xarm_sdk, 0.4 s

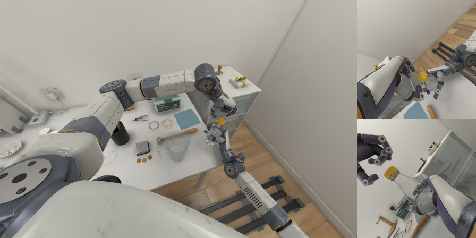R 537 24 117, 23 96 13, 96 -24 11, 25, tips 18 16 126, 22 60 123, 4 51 123, -12 54 120, -27 67 109. L 528 -7 228, 0 0 -100, -51 86 0, 27, tips 16 -17 107, 16 -76 108, 6 -44 75, -10 -41 66, -21 -39 60. Base. Camera 122 30 633, 60 25 -76, 39 -92 0
right.set_servo_cartesian([536.7, 24.2, 117.4, 39.3, -80.1, -143.1])
right.set_gripper_position(219)
right.move_thumb(17.9, 15.8, 126.5)
right.move_index(21.7, 60.5, 122.5)
right.move_middle(4.2, 50.6, 123.4)
right.move_ring(-12.1, 53.8, 120.2)
right.move_little(-27.2, 66.7, 108.6)
left.set_servo_cartesian([527.9, -7.3, 228.0, 179.9, 0.1, -149.3])
left.set_gripper_position(243)
left.move_thumb(16.1, -17.3, 106.8)
left.move_index(16.4, -75.9, 107.9)
left.move_middle(6.3, -43.5, 74.7)
left.move_ring(-9.6, -40.6, 65.7)
left.move_little(-21.2, -38.8, 59.7)
base.move(0.0, 0.0, 0.0)

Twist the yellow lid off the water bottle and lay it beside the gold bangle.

right.set_servo_cartesian([536.4, 23.9, 116.6, 37.5, -80.3, -141.5])
right.set_gripper_position(87)
right.move_thumb(15.6, 49.9, 121.2)
right.move_index(20.6, 44.2, 117.2)
right.move_middle(4.4, 45.4, 121.2)
right.move_ring(-11.3, 49.9, 118.5)
right.move_little(-28.3, 62.6, 108.1)
left.set_servo_cartesian([528.0, -7.8, 225.3, 180.1, -0.2, -150.1])
left.set_gripper_position(244)
left.move_index(16.4, -76.1, 108.0)
left.move_middle(6.4, -43.5, 74.8)
left.move_ring(-9.7, -40.8, 65.1)
left.move_little(-21.0, -38.8, 59.7)
